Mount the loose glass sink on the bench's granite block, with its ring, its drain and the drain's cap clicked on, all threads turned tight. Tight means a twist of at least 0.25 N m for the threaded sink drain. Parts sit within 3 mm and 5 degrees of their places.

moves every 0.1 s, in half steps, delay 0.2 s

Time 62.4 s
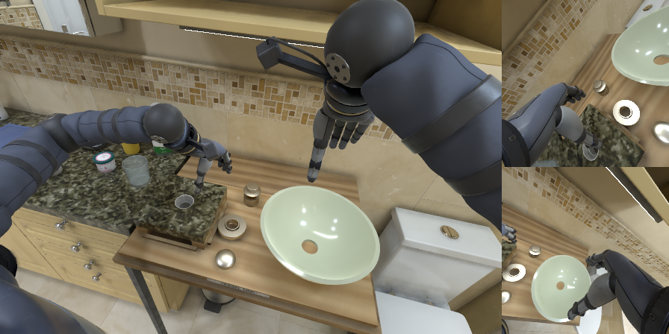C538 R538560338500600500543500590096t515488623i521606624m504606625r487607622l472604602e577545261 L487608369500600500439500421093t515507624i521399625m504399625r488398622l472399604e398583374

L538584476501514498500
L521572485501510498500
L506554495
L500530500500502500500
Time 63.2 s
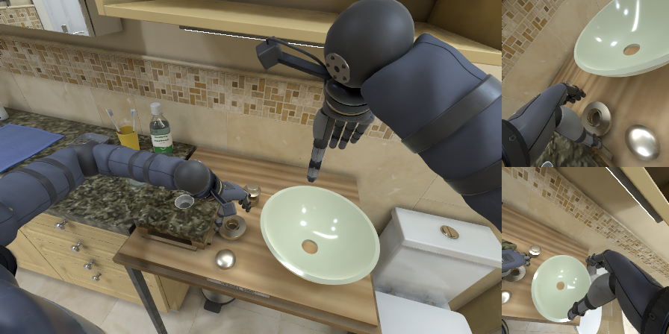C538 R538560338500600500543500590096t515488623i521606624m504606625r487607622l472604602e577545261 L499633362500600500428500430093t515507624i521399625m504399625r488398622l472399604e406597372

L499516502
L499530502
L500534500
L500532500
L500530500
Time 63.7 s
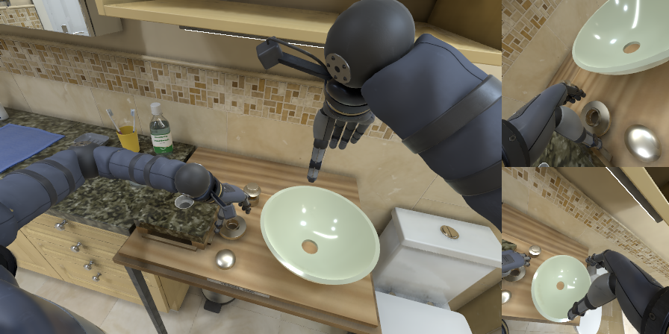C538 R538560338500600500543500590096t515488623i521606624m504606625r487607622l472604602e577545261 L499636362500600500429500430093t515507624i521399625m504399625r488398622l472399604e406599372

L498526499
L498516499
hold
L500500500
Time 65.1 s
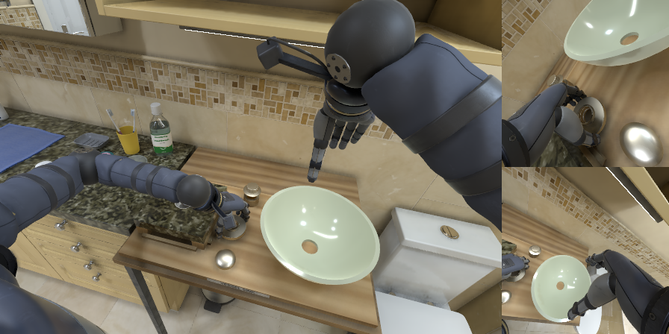C538 R538560338500600500543500590096t515488623i521606624m504606625r487607622l472604602e577545261 L499644362500600500429500430080t515500624i521404626m504406625r488408622l472404607e405603371

Lt502453492i499526499m500514499
L500496500i499527499m500516499r500507500
L500478500501504498500i499528499
L502454501501510498500
L499430502500518500500t502454491e492456512
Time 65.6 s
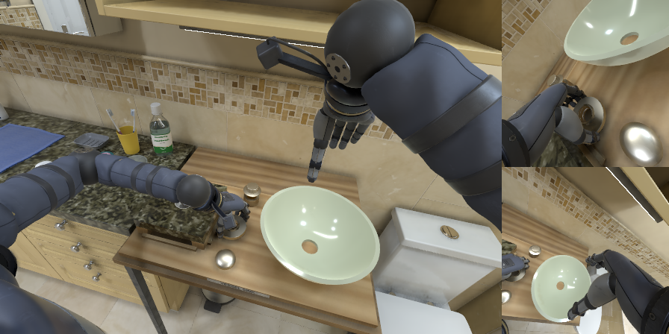C538 R538560338500600500543500590096t515488623i521606624m504606625r487607622l472604602e577545261 L499644362500600500429500430076t516496625i521406625m504406625r488411621l473410608e405603371

L493416502500526500500e481446513
L470416510500530500500
L445426517500530500500
L420442524500530500500
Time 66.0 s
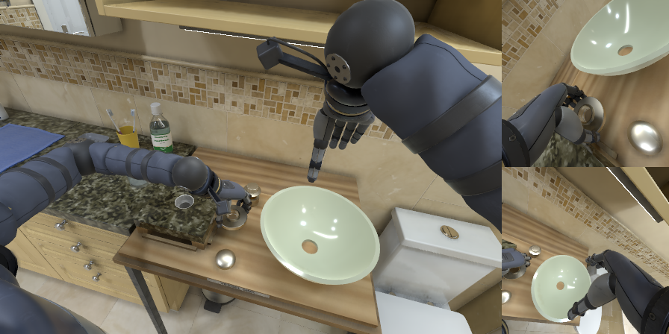C538 R538560338500600500543500590096t515488623i521606624m504606625r487607622l472604602e577545261 L499633362500600500422500437075t516496625i521406625m503406625r487412622l473410608e403595373

L406456529500530500500t500455491m501516499r501506500
L397476532500526500500
L397496530498524499500
L411518526498520499500
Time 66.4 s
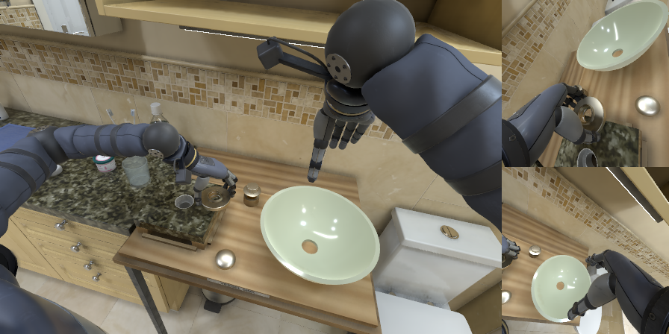C538 R538560338500600500543500590096t515488623i521606624m504606625r487607622l472604602e577545261 L484618367500600501409500459075t516496625i521406625m503406625r487412622l473410608e384589372

L429534521500516500500
L457542512500510500500
L481538507499506502500
L495524503
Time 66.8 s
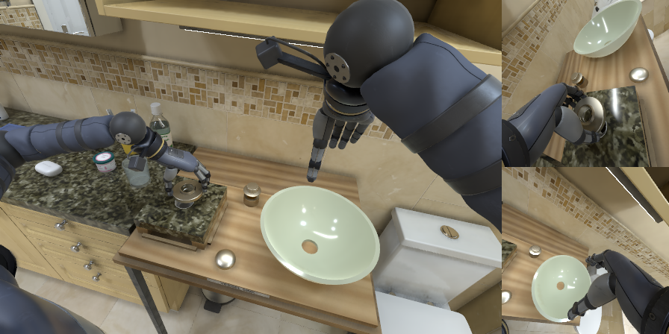C538 R538560338500600500543500590096t515488623i521606624m504606625r487607622l472604602e577545261 L465621373501600500404501473075t515497625i521407625m504406625r487412622l473410608e363590364

L500508500
hold
hold
hold
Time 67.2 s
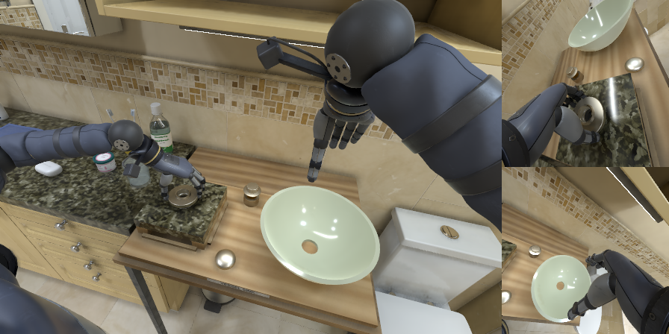C538 R538560339500600500543500590096t515488623i521606624m504606625r487607622l472604602e577545261 L462626373500600500403500475075t515497625i521407625m504406625r487412622l473410608e360592362

hold
L500500500e502494501
L502504501502500501500e498492501
L500508500
L501514498
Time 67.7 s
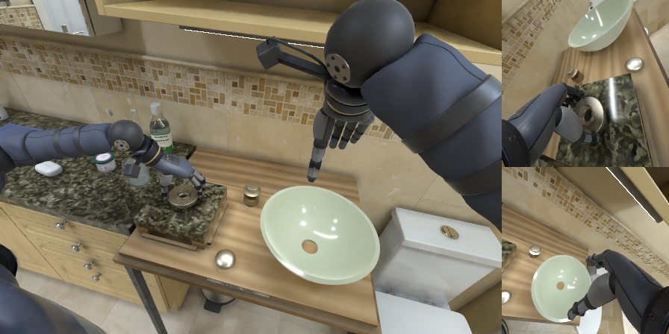C538 R538560338500600500543500590096t515488623i521606624m504606625r487607622l472604602e577545261 L462626373500600500403500475075t515497625i521407625m504406625r487412622l473410608e360592362

L501516498
L501516498
hold
L500502500
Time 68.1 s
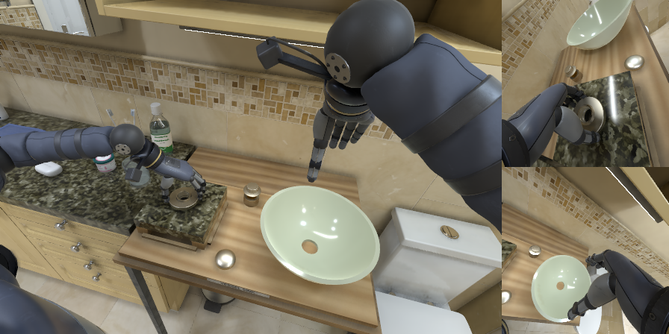C538 R538560338500600500543500590096t515488623i521606624m504606625r487607622l472604602e577545261 L463629373500600500403500475075t515497625i521407625m504406625r487412622l473410608e360592362

hold
hold
hold
Re504514514
Re507530527
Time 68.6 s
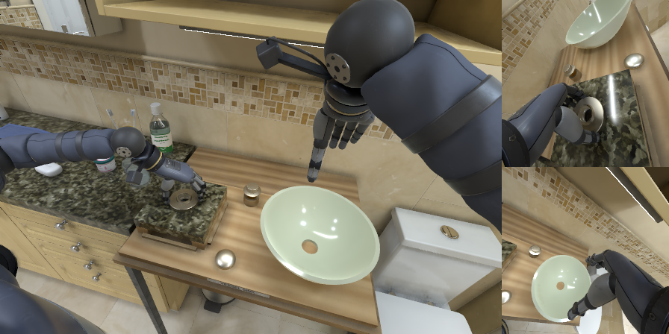C538 R538560338500600500543500590096t515488623i521606624m504606625r487607622l472604602e577545261 L463631373500600501403500475075t515497625i521407625m504406625r487412622l473410608e360592362

Re505536533
R500500500e503536532
Re502536536
Re500536535
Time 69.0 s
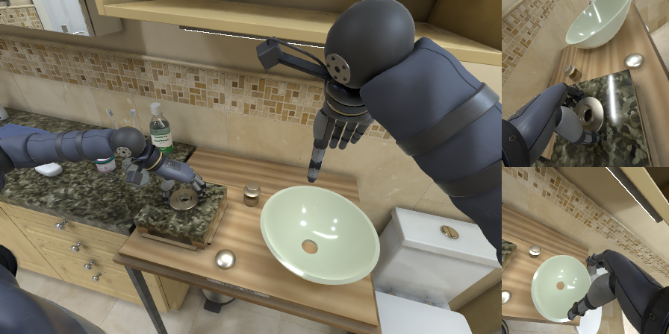C538 R538560338500600500543500590096t515488623i521606624m504606625r487607622l472604602e578550266 L463631373500600501403500475075t515497625i521407625m504406625r487412622l473410608e360592362

hold
hold
hold
hold
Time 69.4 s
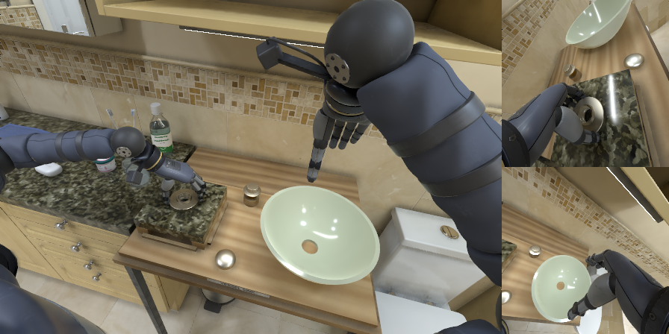C538 R538560338500600500543500590096t515488623i521606624m504606625r487607622l472604602e578557272 L463631373500600500403500475075t515497625i521407625m504406625r487412622l473410608e360592362

R516512496501490496500t500506501i500494501m500493500r500493500l500495503 Lt500472498i499517501m501510500r500504500
R533528493504480493500t500512501i500488501m500488500r500488500l500491505e523520450 L500496500t500495500i500503500m500502500r500501500
R550542488507470490500t500512501i500486501m500488500r500488500l500491504e532538426 L501478498501502498500t500501500i500499500m500499500r500499500l500499500
R559548484510464486500t500512500i500489500m500488500r500488500l501490504e531550417 L503454497503506497500t500502500i500497500m500497500r500497500l500497499
R566552482512460487500t500512500i500489500m500488500r500488500l501492503e526564412 L513436498511516493500t500502500i500496500m500496500r500496500l500496499
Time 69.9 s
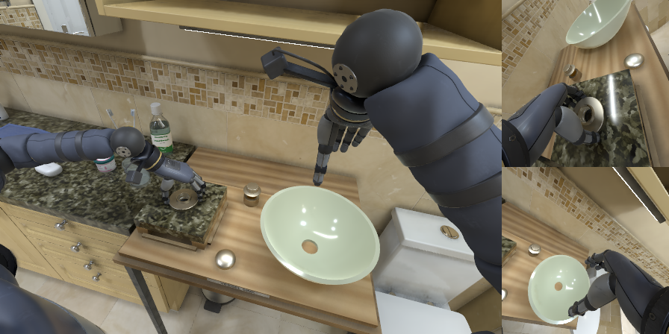C538 R541563338503600501537498593090t515494624i521598626m504600625r488600622l472600605e580559267 L462630374500600500403500475077t515498625i521406625m504406625r487412622l473410608e360592362

R567552484514458487500t500512500i500489500m500488500r500488500l500487502e521566402 L528428498514524487500t500506500i500494500m500494500r500491500l500493497
R567554484514456487500t500512500i500489500m500488500r500488500l500487501 L545434497515528484500t500507500i500496500m500496500r500490500l500492496
R565552484516456488500t500503500i500499500m500499500r500495500l500494499 L559442497516528480500r500492500l500494497
R563550483517456491500t501517498i500492499m500496499r500495500l500497499 L571458498516528480500
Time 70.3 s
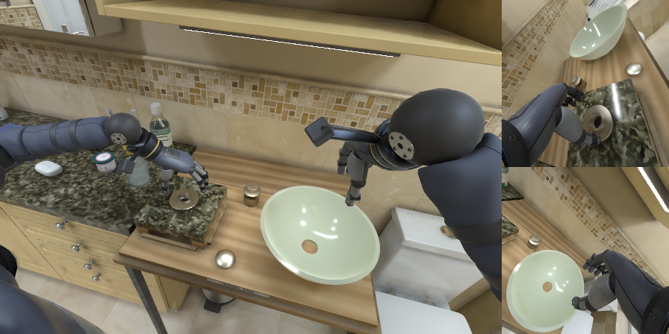C538 R553572335509599510512489599063t515508624i521585626m504586625r488586622l473589609e586571249 L464620373504600505402505483084t515501625i521402625m504402625r487408622l473407608e361589363

R563546483517456492500t500503500i500496500m500496500r500497500l500498500 L579468500514528479500
R563546485517456492500t500502500l500498500 L584478500513530479500l499498499
R562546487519456493500t500506499i500496499m500498500 L584486498513530477500
R560546487520456496500t500499500i500500499m500499500 L582492497511528476500
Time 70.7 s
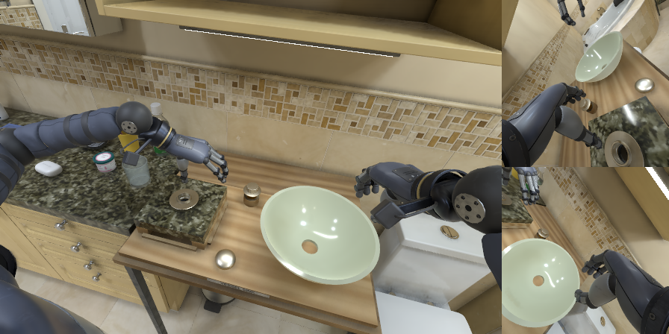C538 R568584332511596527475477594038t516523624i521574625m504577625r488576622l472578609e585578228 L481608373522596515403521508093t515507625i521399625m504399626r487399622l473401605e371590367

R560544487520456497500i500501500 L583496495509528476500
R556548487520456497500 L583504493509528476500
R551552490519454499500 L581516493507528475500
R543556494520454502500 L574528491505528475500
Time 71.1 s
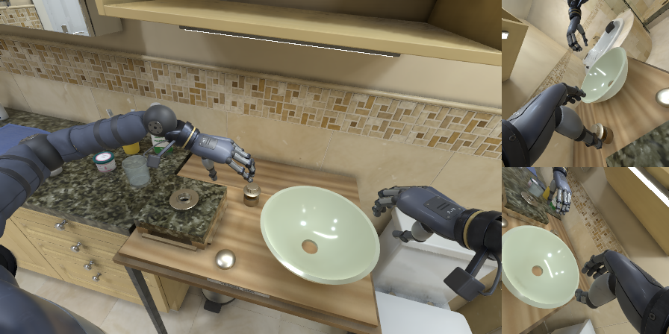C538 R581594330503591542447466578038t515522624i521574625m504575625r488575622l473577609e583580218 L499606372541590516412535531093t515507625i521399625m504399626r487399622l472401605e384595371

R534558498520456502500 L562538489505526476500
R523560500520458504500 L543542490505520483500
R512556503517462505500 L526536491503512488500
R500548506512470503500 L510522495502506494500
